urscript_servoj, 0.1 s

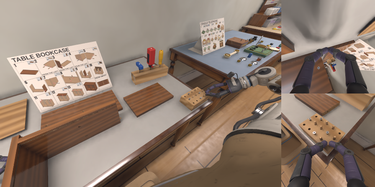R joints 5 97 -74 57 51 63 -173, 284 -627 62, 57 51 -64, 67 -74 0, 2, tips 0 -10 146, 0 9 146. L joints 77 71 -92 96 -33 20 -57, 461 315 42, 38 -64 -67, 92 20 34, 0, tips 0 9 144, 0 -5 147. Torso joints 415. Base. Head -32 44. Camera 98 -45 508, 61 -38 -70, -53 -85 0
servoj([0.0920, 1.6916, -1.2959, 0.9987, 0.8944, 1.0916, -3.0248]) # right
rq_move(250) # right
set_thumb([0.000, -0.010, 0.146]) # right
set_index([0.000, 0.009, 0.146]) # right
servoj([1.3459, 1.2378, -1.6130, 1.6679, -0.5754, 0.3559, -0.9997]) # left
rq_move(255) # left
set_thumb([0.000, 0.009, 0.144]) # left
set_index([0.000, -0.005, 0.147]) # left
set_torso([0.415])
set_base([0.000, 0.000, 0.0000])
set_head([-0.5584, 0.7675])

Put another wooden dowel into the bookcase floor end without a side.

rq_move(255) # right
set_thumb([0.000, -0.004, 0.144]) # right
set_index([0.000, 0.000, 0.143]) # right
set_thumb([0.000, 0.007, 0.144]) # left
set_index([0.000, -0.002, 0.145]) # left
set_base([0.000, 0.000, 0.0006])
